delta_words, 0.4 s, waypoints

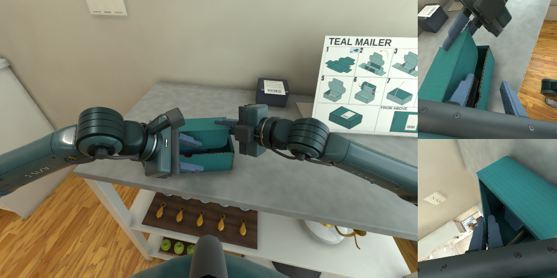R 31 291 379, -72 32 61, 6 91 -40, 5. L -29 317 291, 64 67 38, 8 43 -90, 50. Base. Head 0 42. Camera 405, 0 67 74, 100 0 0

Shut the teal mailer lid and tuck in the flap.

R down 11 near 6 tipaway 5 ccw 1 tipleft 1 close 5 L left 5 up 21 near 14 tipaway 0 open 1 B500500500 E499500
